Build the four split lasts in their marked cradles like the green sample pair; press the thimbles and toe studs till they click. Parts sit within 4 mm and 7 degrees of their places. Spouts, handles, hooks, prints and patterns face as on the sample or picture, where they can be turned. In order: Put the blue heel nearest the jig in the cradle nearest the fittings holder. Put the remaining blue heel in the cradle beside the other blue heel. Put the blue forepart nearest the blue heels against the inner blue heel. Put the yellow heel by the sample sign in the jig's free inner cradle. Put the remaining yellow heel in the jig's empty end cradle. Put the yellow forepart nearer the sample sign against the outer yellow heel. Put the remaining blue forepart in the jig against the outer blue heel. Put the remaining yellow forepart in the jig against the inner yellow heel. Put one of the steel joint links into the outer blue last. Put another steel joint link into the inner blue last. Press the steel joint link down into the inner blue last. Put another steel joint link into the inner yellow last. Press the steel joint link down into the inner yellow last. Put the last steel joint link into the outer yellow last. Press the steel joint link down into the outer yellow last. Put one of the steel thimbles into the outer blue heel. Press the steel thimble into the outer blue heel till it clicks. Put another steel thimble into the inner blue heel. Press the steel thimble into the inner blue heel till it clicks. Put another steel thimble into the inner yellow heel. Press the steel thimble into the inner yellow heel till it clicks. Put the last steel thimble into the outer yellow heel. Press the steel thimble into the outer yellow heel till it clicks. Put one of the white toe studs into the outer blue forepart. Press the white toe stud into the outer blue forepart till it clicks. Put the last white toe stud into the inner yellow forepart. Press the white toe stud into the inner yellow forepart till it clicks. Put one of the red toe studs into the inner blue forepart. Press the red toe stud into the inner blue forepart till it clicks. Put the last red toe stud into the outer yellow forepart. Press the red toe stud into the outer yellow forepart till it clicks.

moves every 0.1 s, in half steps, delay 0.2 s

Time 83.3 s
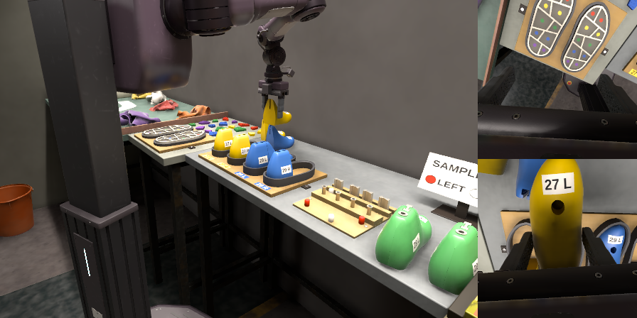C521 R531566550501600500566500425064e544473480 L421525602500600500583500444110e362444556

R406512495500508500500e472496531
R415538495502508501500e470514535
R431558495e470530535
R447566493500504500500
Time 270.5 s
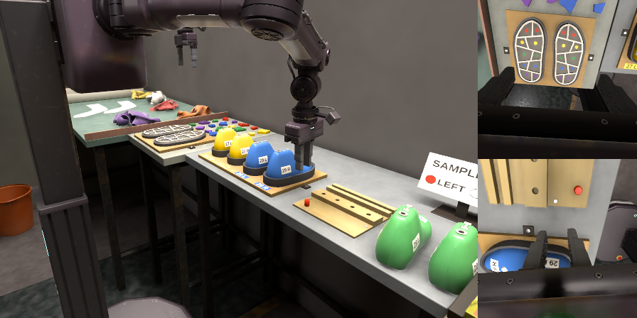C521 R545582451503600502423504436026e513484389 L448525605500600500558500419110e377445584

R502536455497532503500
R499524476497516501500
R499512491500506500500
hold
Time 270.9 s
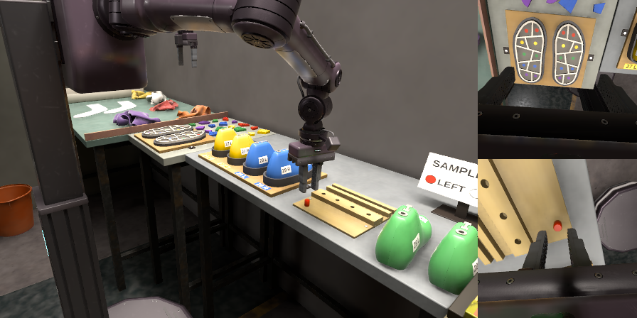C521 R546591439500600500407500463026e510487385 L448525605500600500558500419110e377445584

R497498501
hold
hold
hold
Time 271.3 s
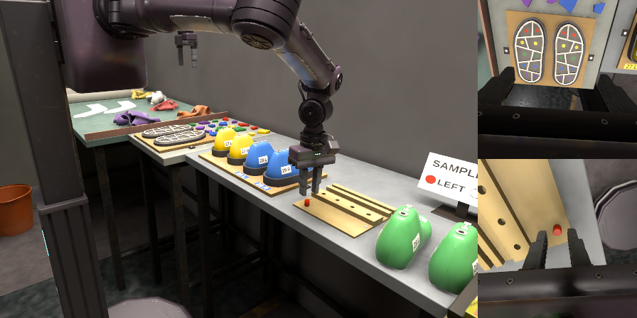C521 R546593438500600500406500465026e510488384 L448525605500600500558500419110e377445584

R497498501
R497498503
R497498503
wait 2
R498506499
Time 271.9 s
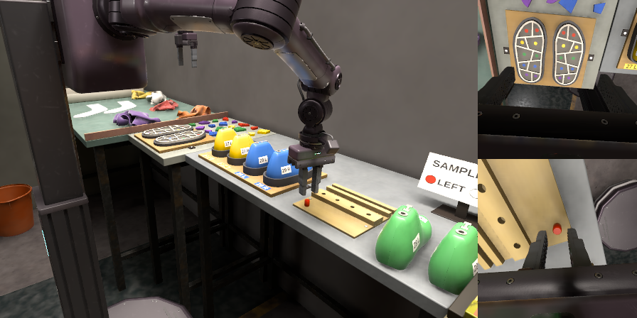C521 R546593439500600500406500465026e510488385 L448525605500600500558500419110e377445584

R498514499
R498520499
R497522501501502498500
R497520501
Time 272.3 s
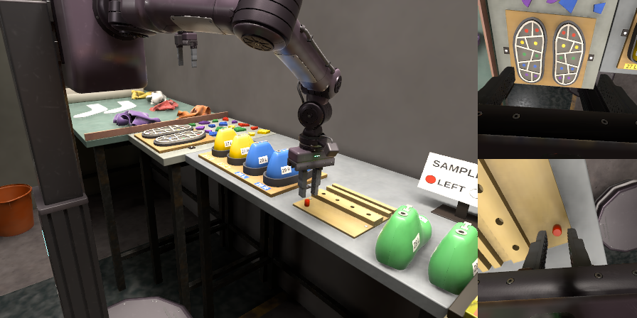C521 R546595439500600500407500465026e510488385 L448525605500600500558500419110e377445584

R498514499
R498506499
R496502498
hold
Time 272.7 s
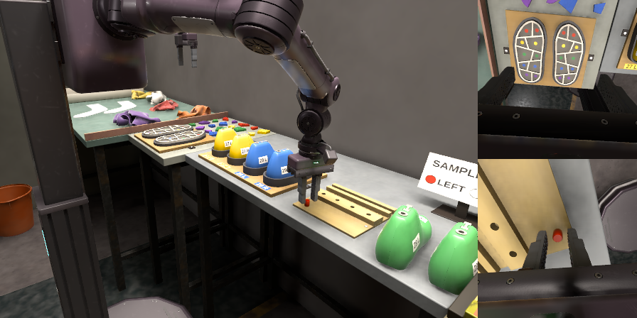C521 R546599439500600500406500465026e511489386 L448525605500600500558500419110e377445584

R498498499498500499474
hold
R498498499500500500500
hold
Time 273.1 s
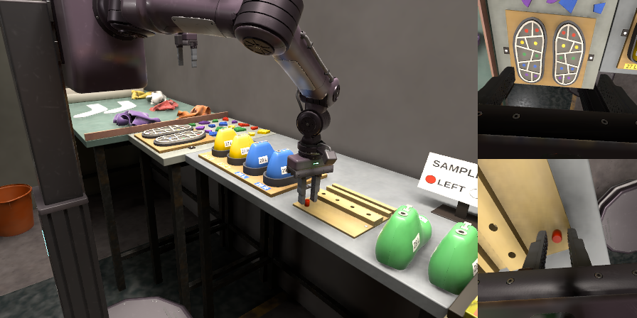C521 R546599439500600500406500465026e511490387 L448525605500600500558500419110e377445584

hold
hold
hold
hold
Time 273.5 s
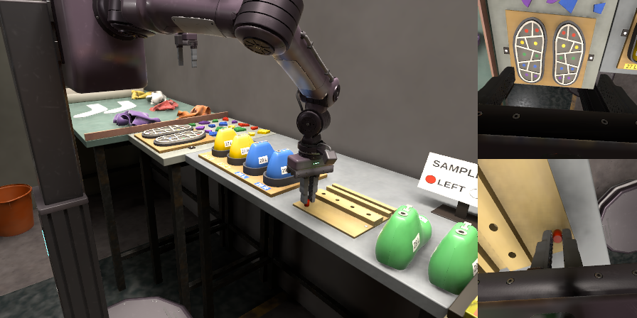C521 R546599439500600500406500465012e511490387 L448525605500600500558500419110e377445584

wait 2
R497486503500498500500
R495470507500496500500
R491448522500490500500
R484432537500484500500e509480510
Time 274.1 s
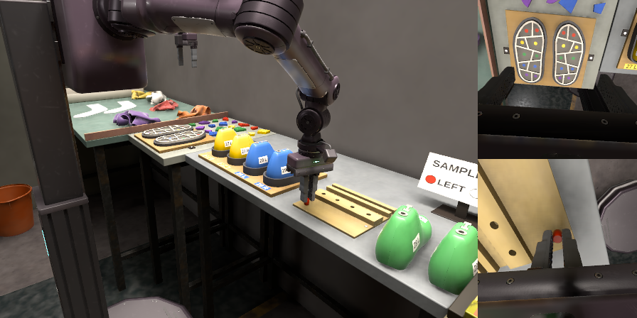C521 R546597440500600500407500464012e511489386 L448525605500600500558500419110e377445584

R478422552500476500500e513474516
R476418562500472500500
R475420565499470502500
R473424569499468502500
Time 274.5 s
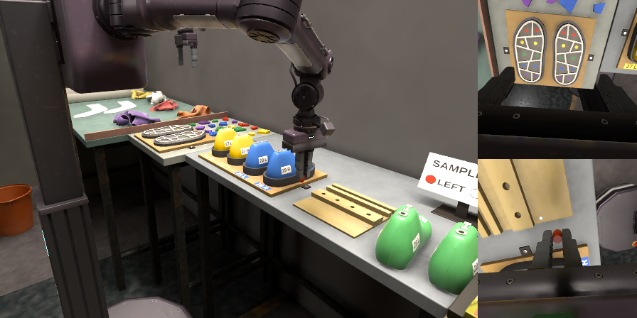C521 R543582449501600500413501451012e511485387 L448525605500600500558500419110e377445584

R469434578500464500500e529468556 Le506500500
R467448584500460500500e531452572
R464462589500458500500e529446586
R464474595500456500500e523442599
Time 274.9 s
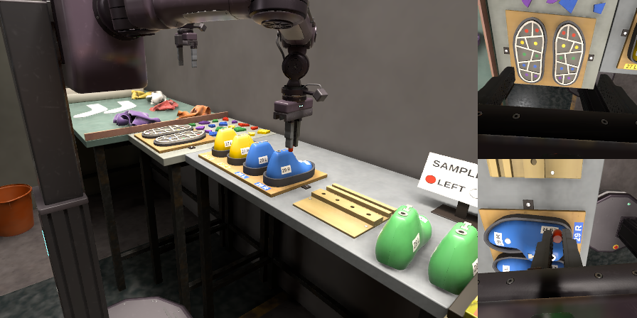C521 R537567465500600500428500430012e516480395 L448525605500600500558500419110e377445584

R463480597500456500500e517454598
R463482597500454500500
R463486597502454501500
R464490595502454501500
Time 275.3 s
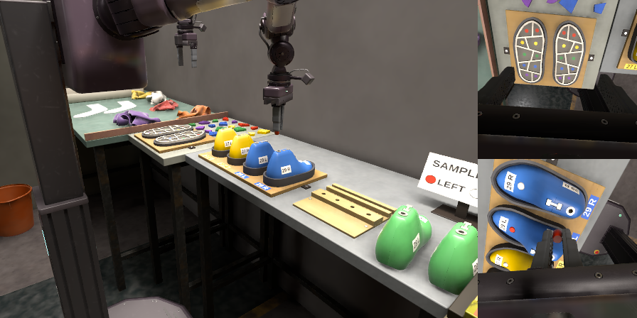C521 R529561486500600499455500411012e521468414 L448525606500600500558500419110e377445584

R462500595502456501500
R462510595500456500500e487498603
R465522594500456500500e480504604
R465534592503456499500e475516600
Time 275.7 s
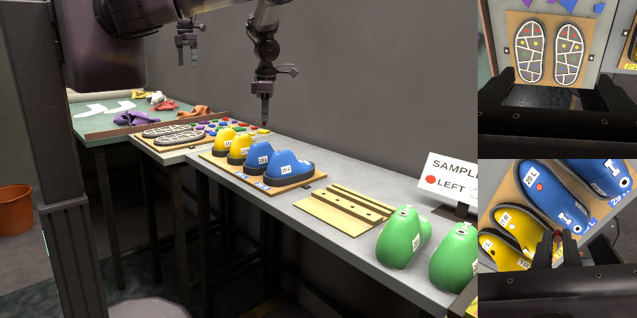C521 R521561508500600500488500401012e521467435 L448525606500600500558500418110e377445584

R465540587503458499500
R468542586503458499500
R468542586502458501500
R467542584500460500500
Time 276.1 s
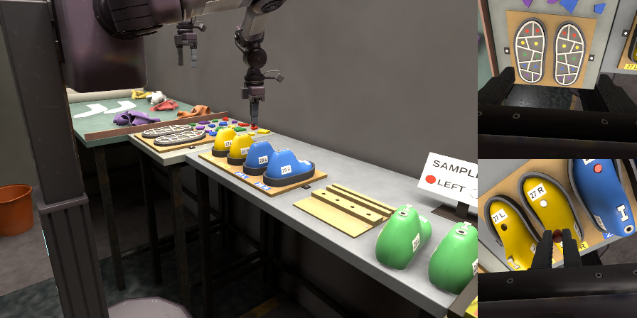C521 R514568528500600500522500402012e516469457 L447525606500600500558500419110e377444584

R471540579501462498500
R472534571503466499500
R479524550503476499500
R488514528500484500500
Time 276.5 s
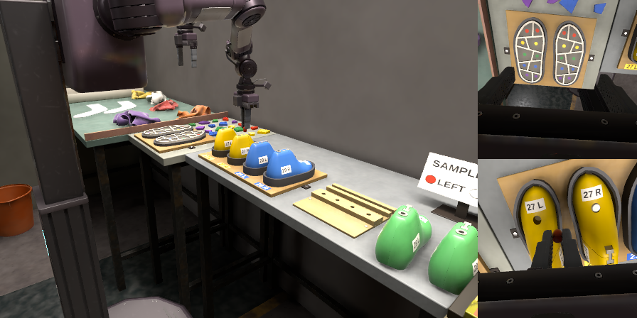C521 R507578547500600499550499413012e504476477 L447525606500600500558500419110e377444584

R495504511
hold
hold
hold
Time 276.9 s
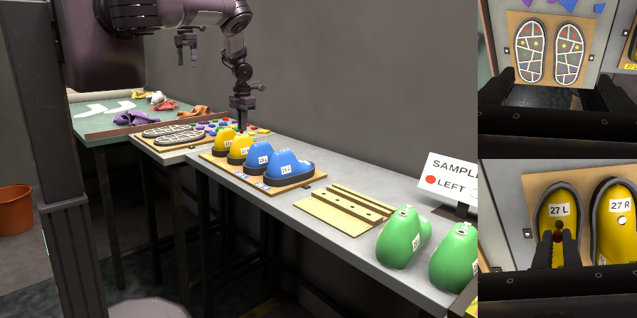C521 R505581554500600499558500419012e496480485 L447525606500600500558500419110e377444584

R500498496
hold
R499498493
R500500489
hold
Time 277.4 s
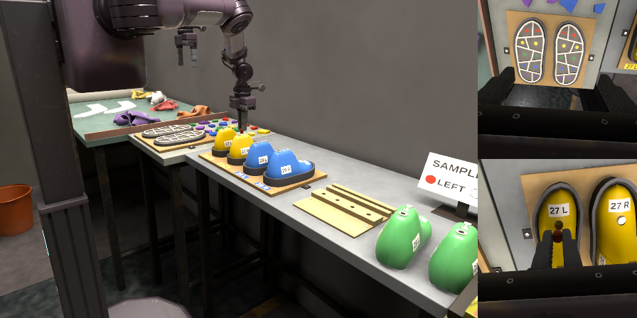C521 R505581554500600499558500419012e496480485 L447525606500600500558500418110e377444584

hold
hold
hold
hold
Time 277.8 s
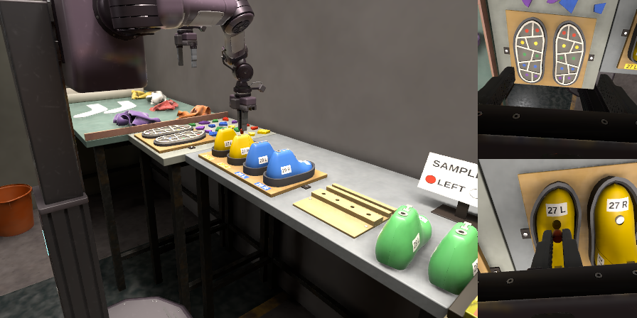C521 R505581553500600499558500419012e497480484 L447525606500600500558500418110e377444584

R500502496
R502504496
R501506498
R499508497503498499500
R500510496
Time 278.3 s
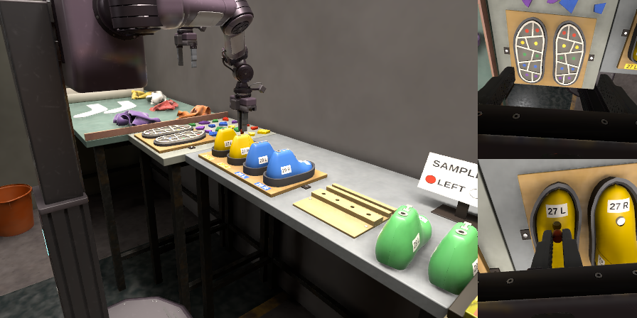C521 R505582553500600499558500419012e496481485 L447525606500600500558500419110e377444584

R502508496500500500500
R502508496
R500508496
R497508497
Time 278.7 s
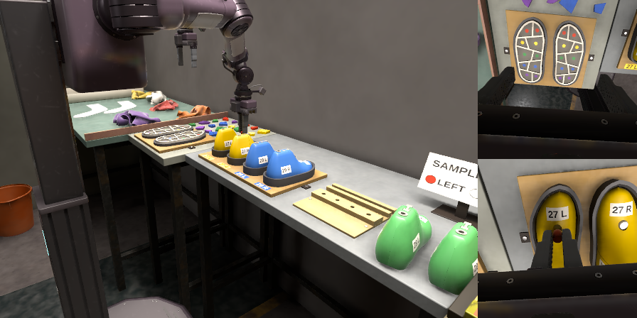C521 R506584553500600500559500419012e496482485 L447525606500600500558500419110e377444584

R497508497e491520505
R498510495e493522506
R500510494e492520508
R500506496e491516505
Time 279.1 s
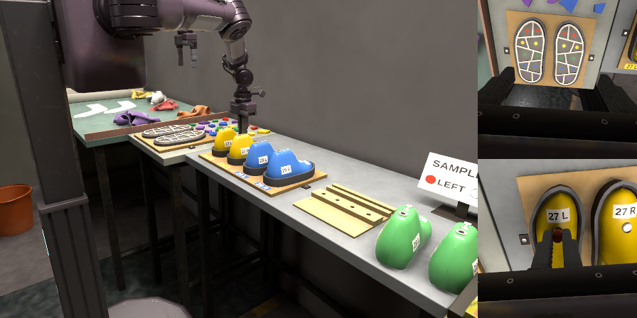C521 R505586554500600500559500419012e495484485 L447525606500600500558500419110e377445584

R499504497
R498502495
hold
hold
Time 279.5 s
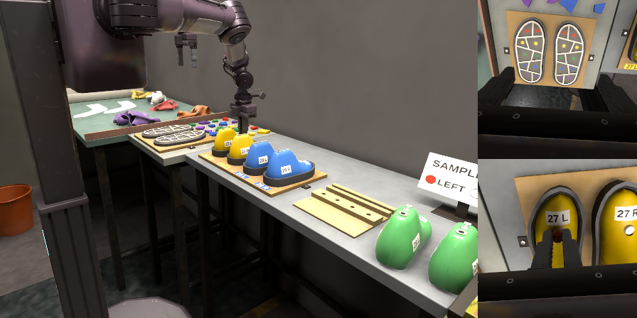C521 R506588554500600500559500419012e495487485 L447525606500600500558500419110e377445584

R500498496500500500510
hold
hold
hold
hold
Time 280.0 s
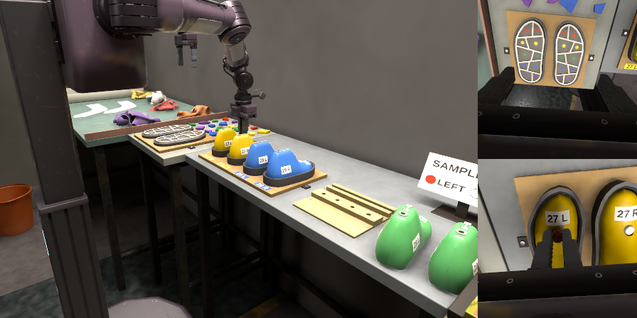C521 R506588554500600500559500419012e495487486 L447525606500600500558500419110e377445584

hold
hold
R500490496
R500482496
R503482493504500495500
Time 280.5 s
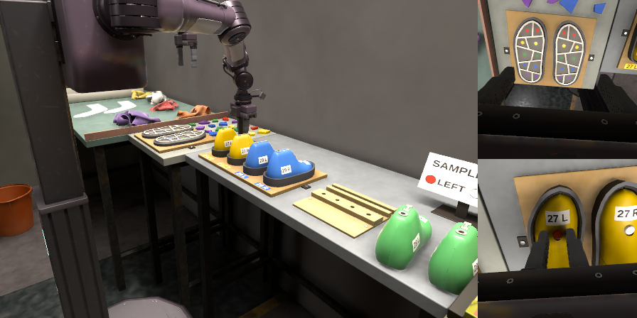C521 R506588553500600500559500419022e495487486 L447525606500600500558500419110e377445584

R507490490508500491500
R510494487510500487500
R510498487511500483500
R512498488511500483500
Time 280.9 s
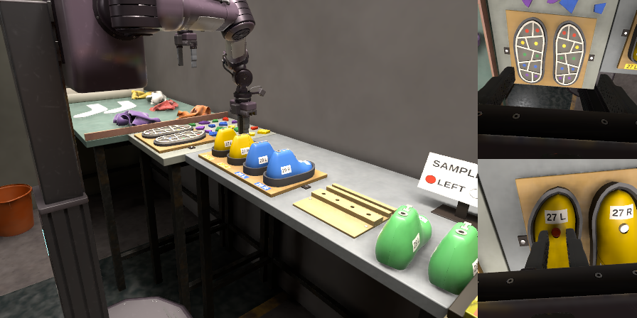C521 R506586553504600503559500419022e499484483 L447525606500600500558500419110e377445584

R508498491511500485500
R505508493508500491500
R500520496
R500524496
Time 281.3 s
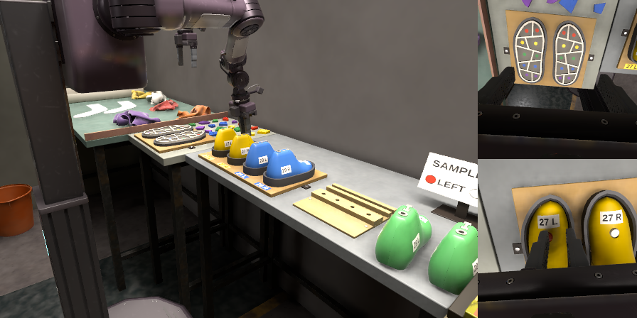C521 R509585551516598511559500419022e504482478 L448525606500600500558500418110e377445584

R502522496
R500522496
R500524496
R500528496
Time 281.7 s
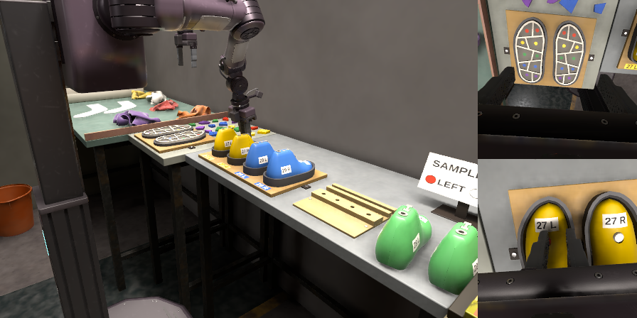C521 R509590551517598513559500419022e504484477 L447525606500600500558500419110e377445584

hold
hold
R500516496
R499506493
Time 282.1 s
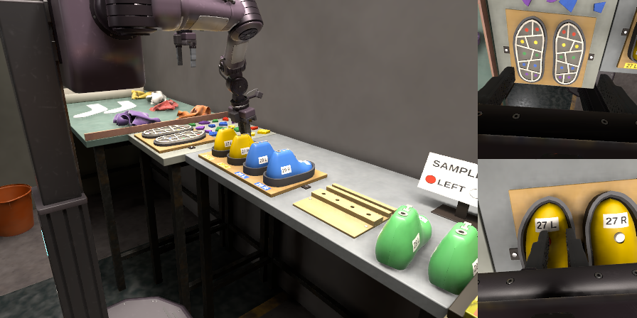C521 R509590551517598514559501419022e504485477 L447525605500600500558500418110e377444584

R498488495496500500500
R498468495495500502500
R496450494492500509500
R494442489489500517500
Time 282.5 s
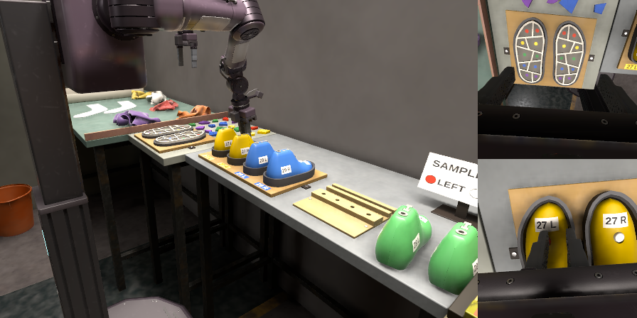C521 R509589551516598512559500419022e504484477 L448526606500600500558500419110e377445584

R496434483488500519500
R505426478486500518540
R518422468491500511540
R523420460496500505540
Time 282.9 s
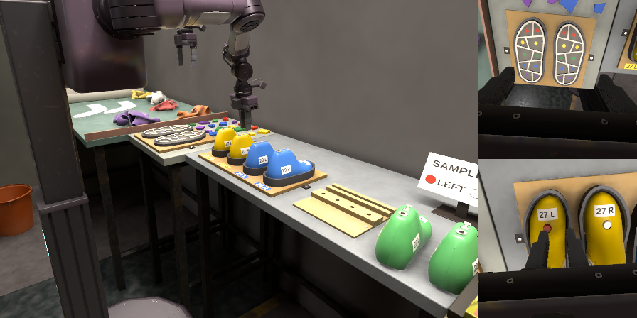C521 R508577550506600505559501419022e504478477 L447525606500600500558500419110e377445584

R526428454499500502540
R521438461499500502540e512458471
R516456472500500500531e502466486
R509474484e498478495
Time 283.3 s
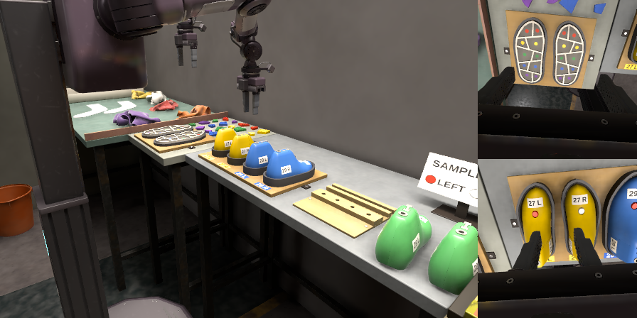C521 R513561542500600501559500419049e508469470 L448525606500600500558500418110e377445584

R501490492
R500496496
hold
hold
